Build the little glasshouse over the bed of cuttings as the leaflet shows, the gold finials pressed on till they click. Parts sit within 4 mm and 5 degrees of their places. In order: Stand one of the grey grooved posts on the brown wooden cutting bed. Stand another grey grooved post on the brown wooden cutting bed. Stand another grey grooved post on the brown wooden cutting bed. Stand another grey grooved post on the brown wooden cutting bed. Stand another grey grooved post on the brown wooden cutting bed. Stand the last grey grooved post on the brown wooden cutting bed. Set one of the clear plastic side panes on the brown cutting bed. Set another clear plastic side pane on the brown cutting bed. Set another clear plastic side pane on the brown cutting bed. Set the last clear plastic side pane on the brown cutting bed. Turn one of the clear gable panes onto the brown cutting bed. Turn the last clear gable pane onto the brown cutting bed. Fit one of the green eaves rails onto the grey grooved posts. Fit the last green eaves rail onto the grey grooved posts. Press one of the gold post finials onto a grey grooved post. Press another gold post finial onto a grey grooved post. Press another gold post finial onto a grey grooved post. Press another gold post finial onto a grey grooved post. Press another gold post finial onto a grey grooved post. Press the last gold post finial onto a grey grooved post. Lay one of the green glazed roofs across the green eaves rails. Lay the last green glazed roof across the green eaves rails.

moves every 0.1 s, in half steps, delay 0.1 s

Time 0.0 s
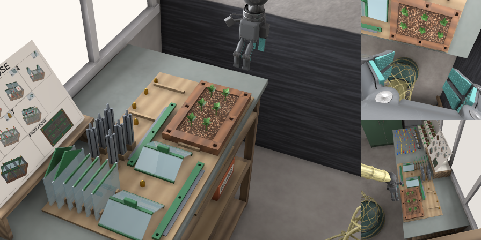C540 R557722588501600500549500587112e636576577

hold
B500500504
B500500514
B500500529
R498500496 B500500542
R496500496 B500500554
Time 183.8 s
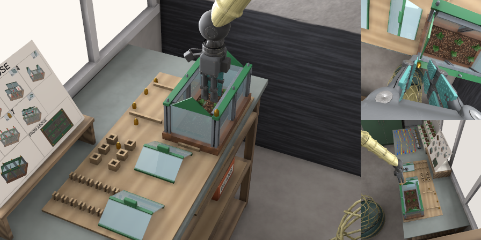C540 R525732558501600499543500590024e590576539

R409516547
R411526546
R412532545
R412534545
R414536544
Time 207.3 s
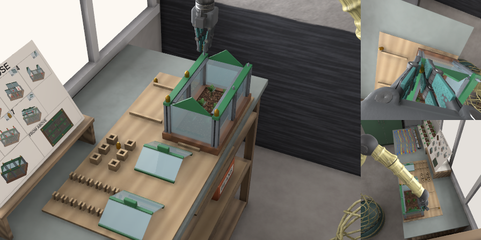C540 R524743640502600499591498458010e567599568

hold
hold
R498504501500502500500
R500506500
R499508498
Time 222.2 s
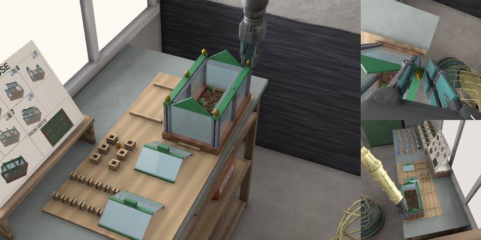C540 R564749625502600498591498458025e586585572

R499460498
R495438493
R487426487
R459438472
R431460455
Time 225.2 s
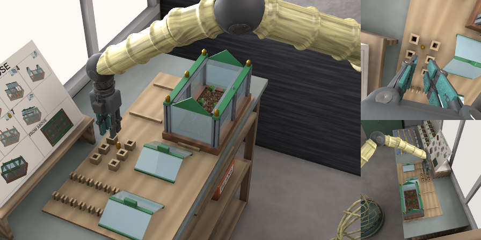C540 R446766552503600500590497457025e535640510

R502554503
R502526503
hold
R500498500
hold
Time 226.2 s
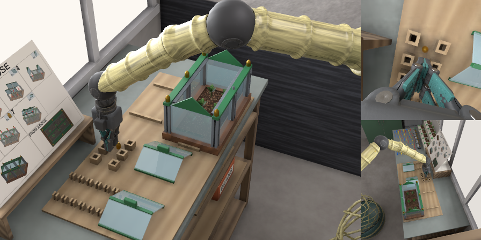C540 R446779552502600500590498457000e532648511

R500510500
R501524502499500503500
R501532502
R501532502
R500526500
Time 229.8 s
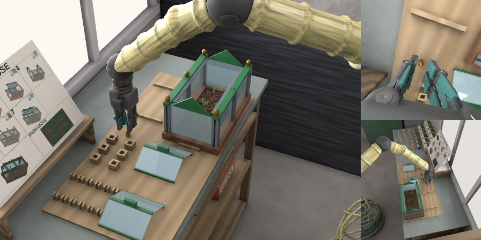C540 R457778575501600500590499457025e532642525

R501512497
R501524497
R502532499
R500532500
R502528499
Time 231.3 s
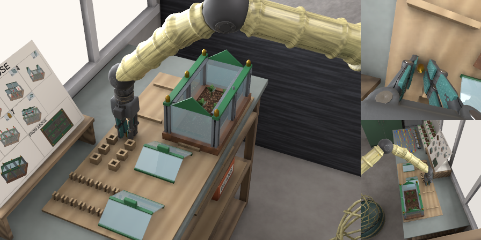C540 R457787575501600499591499457022e530647528

hold
hold
hold
hold
R500484500
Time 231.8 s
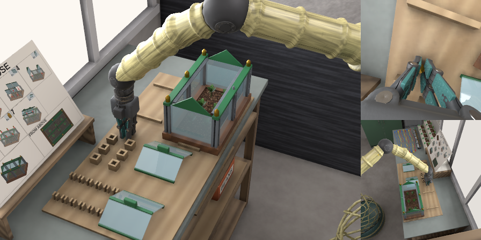C540 R457787575501600499590499457010e530647528

R500466500
R502440499
R502422499
R502404499
R504398499
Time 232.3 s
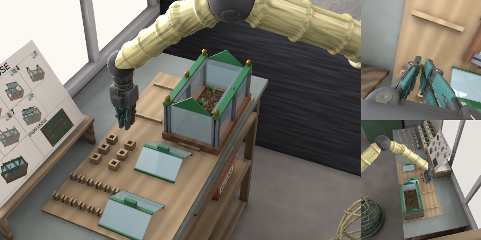C540 R457773575501600499590499457010e533639526

R521400503501494497500
R541406506501486497500e541428486
R560418510500480500500
R578432512500474500500
R589446514501470497500
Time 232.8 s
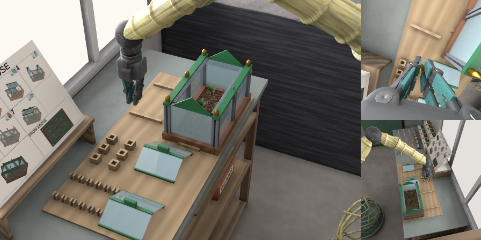C540 R467749576500600499595500468010e544619523

R596458517501468497500
R598468516501466497500
R602472515499466498500
R605478516499466498500
R605482516501466497500
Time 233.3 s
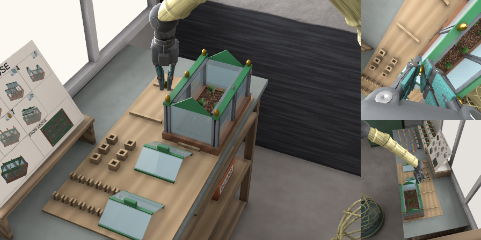C540 R494739580500600499600500499010e561598529

R602484515501464497500
R602484515501464497500
R605486516500466500500
R605488516500466500500
R605492516501464497500
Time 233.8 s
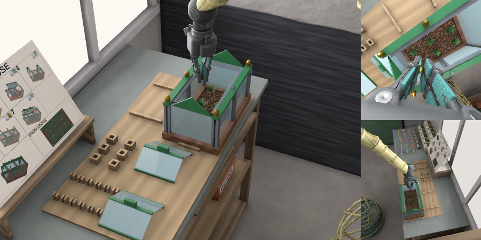C540 R522735584500600499595500531010e580583541

R602500515501466497500
R591518513501470497500
R573534511501476497500
R543542507501484497500
R517538503
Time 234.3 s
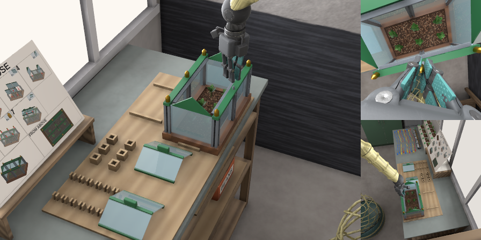C540 R545739588501600499583499556010e593576553

R506522501
hold
hold
hold
R499500498
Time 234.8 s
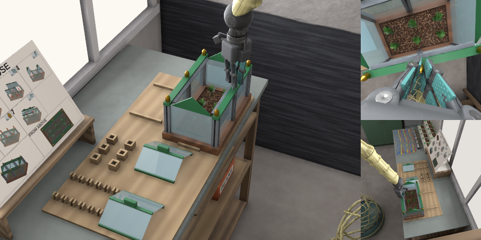C540 R547743588502600499582499557010e590578557

R499504498499500503500
R499508498
R502510499
R500512500
R499510498
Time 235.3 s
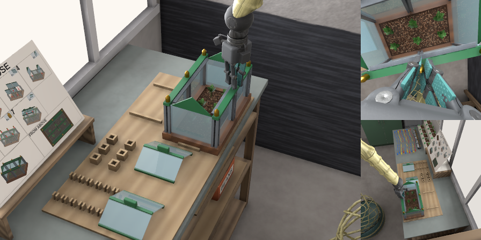C540 R547745588501600499582500557010e590579558

R499510498
R502510499
R502510499
R500510500
R500508500
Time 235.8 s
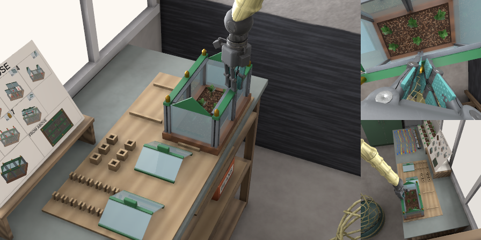C540 R547748588501600499582500557010e588580560

R499508498
R499512498
R500514500
R500516500
R500500500
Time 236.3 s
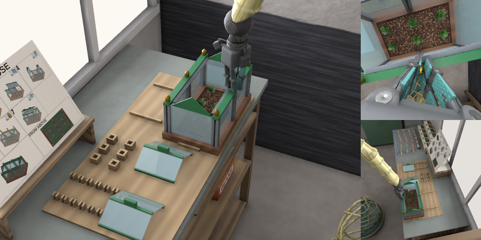C540 R547748588501600499582500557010e587581560

hold
hold
hold
hold
hold
R499500498500498500514
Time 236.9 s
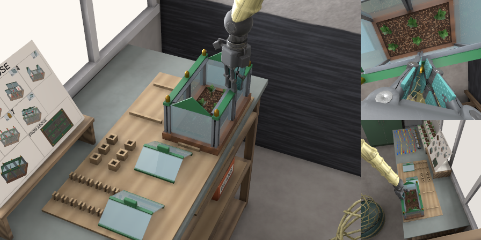C540 R547748588501600499582500557010e587581560

hold
hold
hold
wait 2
R500482500
R500462500
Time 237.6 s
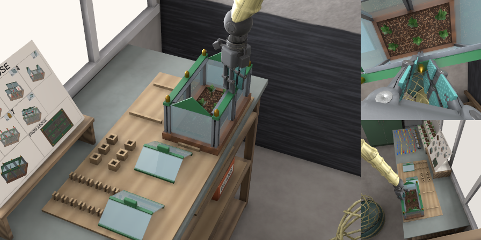C540 R546748588501600499582500558024e587581560

R498440494
R489430488500498500504
R468438474500492500500
R447456458500486500500
R428476445500482500500
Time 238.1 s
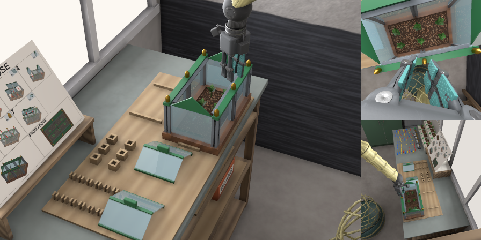C540 R543734585501600499580500560028e596574552

R418492437500480500500
R418504433500478500500
R418512433500478500500
R417514435498478501500
R417518435498480501500
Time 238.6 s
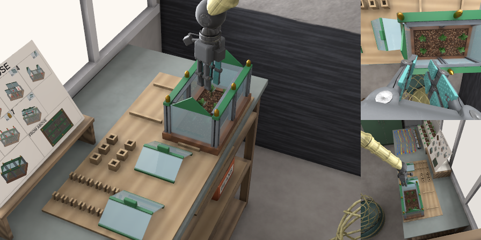C540 R522731569501600500567499574028e588577541

R419524434498480501500
R420530436500478500500
R422538439500480500500
R427550443498482501500
R437566451498484501500
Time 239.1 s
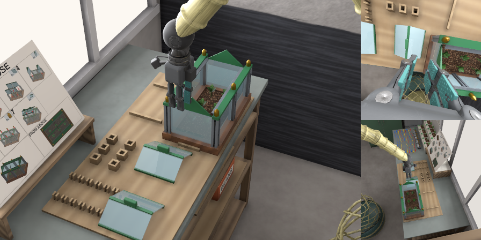C540 R500738552502600500552499585028e573587534

R450580462498486501500
R468590474499492503500
R485592486499496503500
R497574495
R500550500
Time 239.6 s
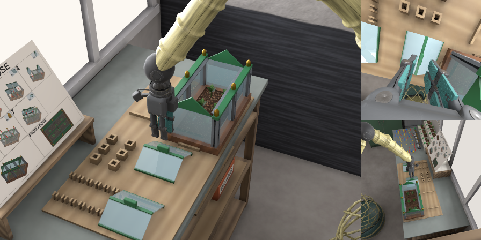C540 R488760543502600500543499590028e556603532

R501524502
hold
hold
hold
hold
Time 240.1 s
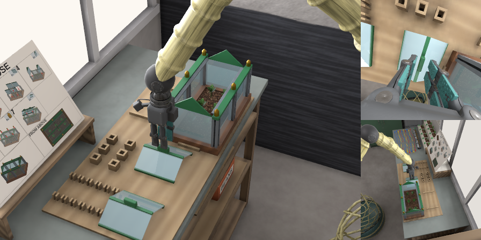C540 R488766543501600500543500590028e552608533

R502512499
R502524499
R502532499
R500530500
R500526500
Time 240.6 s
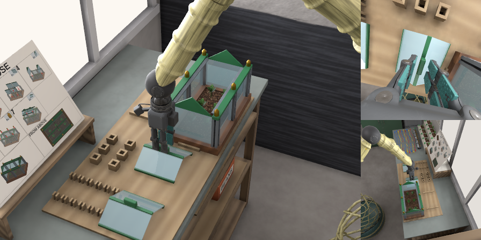C540 R489772543502600500543500590028e550611533

R500516500
R502508499
hold
hold
R500500500500498500472
hold
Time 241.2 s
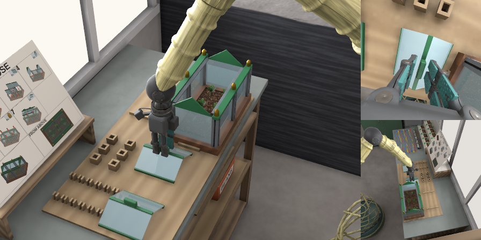C540 R489775543501600500543500590028e548613533

R500500500500500500500
hold
hold
hold
R500482500
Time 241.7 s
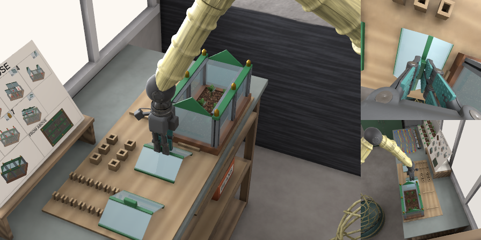C540 R489775543501600500542500591012e548613534

R500462500
R502432499
R502410499
R500394500
R500388500
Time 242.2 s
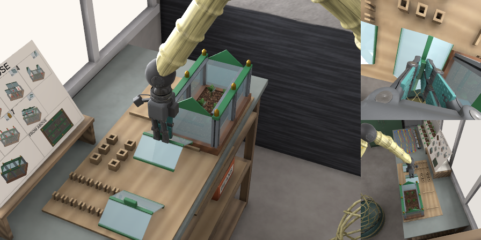C540 R489759543501600500542500591012e555605533

R500386500
R502388503500504500500
R510390518502512499500
R521398534502520499500
R532420546500530500500
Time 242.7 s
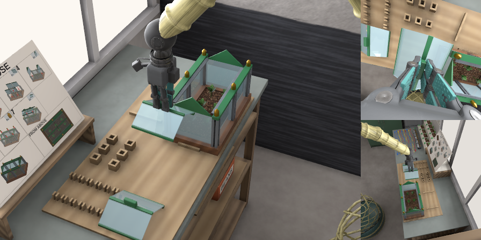C540 R490729545501600500548499588012e572588530

R538442556499536498500
R540462562499538498500
R538472563500540500500
R539482561502540499500
R541486560502538499500
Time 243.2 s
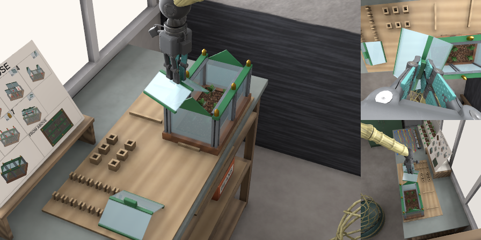C540 R500717561501600499575500566012e584579531

R541492560502538499500
R539494561502538499500
R539496561500538500500
R541496560500538500500
R541494560502538499500
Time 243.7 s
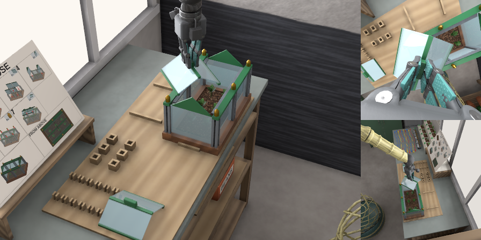C540 R511715577501600499593500536012e588577532

R541494560502538499500
R539494561502538499500
R540496562502538499500
R541496560500538500500
R541496560500538500500
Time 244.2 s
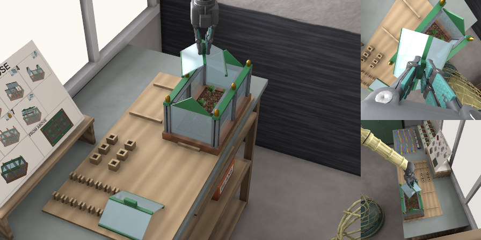C540 R522714594501600499600499500012e589577534

R541498560502538499500
R541502560502538499500
R537516557502536499500
R532534551502532499500
R521560534500522500500
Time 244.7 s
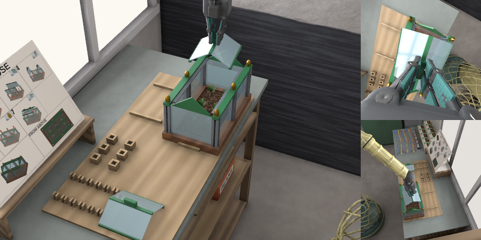C540 R533716610501600499594498465012e587578538

R511576517500512500500
R506570505
R503550501
R501522497
hold
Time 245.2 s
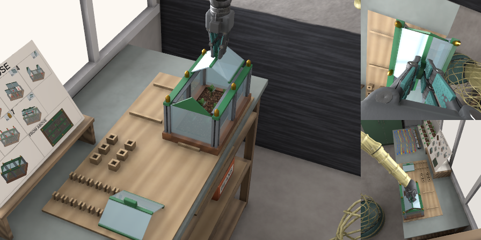C540 R535733614502600498591498458011e578584548

R501498497
hold
R500500500
R500504500
R502506499
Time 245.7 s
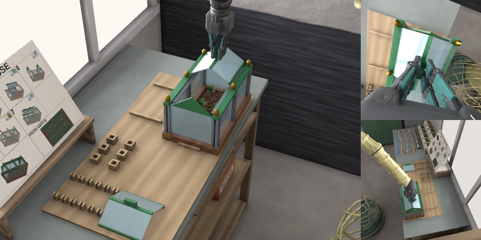C540 R535733614501600498591498458011e578584548

R502508499
R502508499
R499508498501498502500
R499508498
R500508500
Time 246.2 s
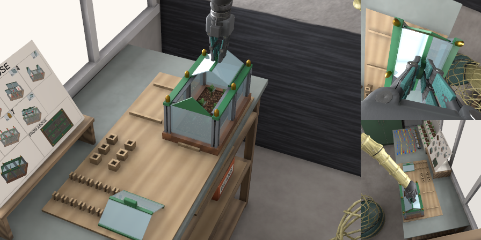C540 R535736613501600499591499458011e577585550

R502508499
hold
hold
hold
hold
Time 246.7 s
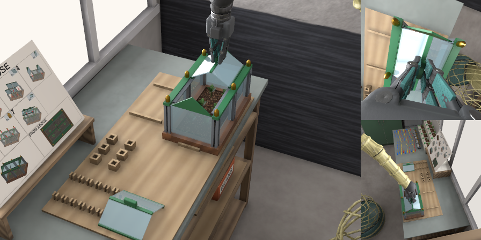C540 R535737613501600499591499458011e577586551

hold
R500498500
hold
hold
R499500498500500500512
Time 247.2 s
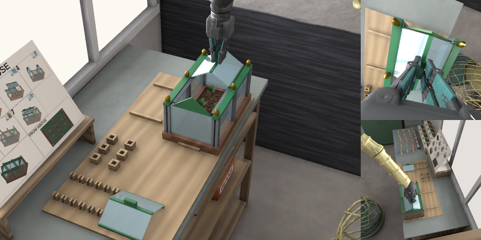C540 R535737614501600499591499458011e577586551

hold
hold
R502498499
hold
hold
hold
